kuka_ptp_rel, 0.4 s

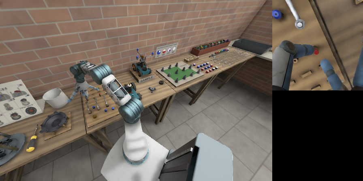R joints 45 -41 48 63 -28 66 29, 674 -63 927, 2 19 -98, 99 -11 0, 26, tips 0 -23 158, 124 0 138, 0 22 157, -124 0 138. Torso joints 586. Base. Head -54 46. Camera -13 98 1558, 40 -56 -72, -81 -59 0

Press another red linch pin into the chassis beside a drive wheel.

PTP_REL {A1 1.84, A2 -2.64, A3 2.19, A4 0.28, A5 2.51, A6 -2.35, A7 -1.96}
